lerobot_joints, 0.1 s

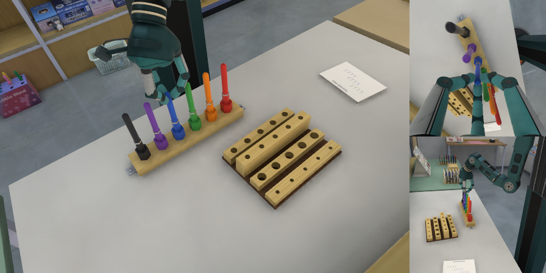R joints 44 0 122 -8 -83 -169, 319 -250 171, 0 0 -100, -55 83 0, 12, tips 0 -14 152, 12 7 152, -12 7 152. Torso joints 817. Camera 746 -411 546, -56 31 -77, 59 80 -11
{"j1.pos": 43.9, "j2.pos": 0.2, "j3.pos": 122.3, "j4.pos": -7.9, "j5.pos": -83.0, "j6.pos": -169.3, "grip.pos": 8, "thumb_x.pos": 0.0, "thumb_y.pos": -14.3, "thumb_z.pos": 152.2, "index_x.pos": 12.1, "index_y.pos": 7.0, "index_z.pos": 152.0, "middle_x.pos": -12.1, "middle_y.pos": 7.0, "middle_z.pos": 152.0, "t1.pos": 817.3}

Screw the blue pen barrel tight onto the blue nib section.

{"j1.pos": 39.3, "j2.pos": 2.0, "j3.pos": 119.9, "j4.pos": -22.8, "j5.pos": -88.7, "j6.pos": -148.8, "grip.pos": 0, "thumb_x.pos": 0.0, "thumb_y.pos": -1.3, "thumb_z.pos": 144.2, "index_x.pos": -3.9, "index_y.pos": -2.0, "index_z.pos": 141.0, "middle_x.pos": 3.9, "middle_y.pos": -2.0, "middle_z.pos": 141.0, "t1.pos": 817.3}
